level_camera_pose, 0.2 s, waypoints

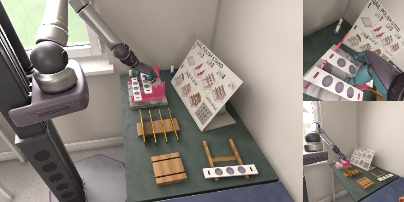R -49 686 935, 0 100 1, 99 0 16, 52, tips 15 13 124, 24 80 125, 6 80 125, -10 40 66, -21 39 59. Base. Camera 1544, -2 67 75, 100 3 0
R488672484500600501599500516052t500500500i500500500m500500500r500500500l500500500 B500500500

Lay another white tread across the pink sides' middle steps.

R488671484500600501599500515052l501500500
